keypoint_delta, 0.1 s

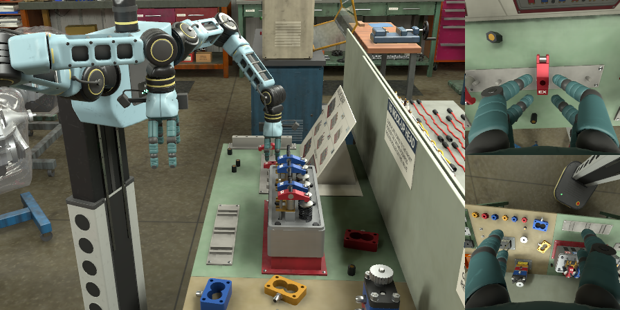R -153 432 1037, 0 100 0, -3 0 100, 112, tips 19 -66 131, 19 66 131, -19 66 131, -19 -66 131. L 126 749 1722, 0 100 -1, -12 -1 -99, 28, tips 19 22 131, 19 -22 131, -19 -23 131, -19 22 131. Base. Camera 831, -1 40 92, 100 2 0

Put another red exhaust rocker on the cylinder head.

R500500500500500500500500500t500500500i500500500m500500500r500500500 L500522500t500499500i500500500m500500500r500499500 B500500500
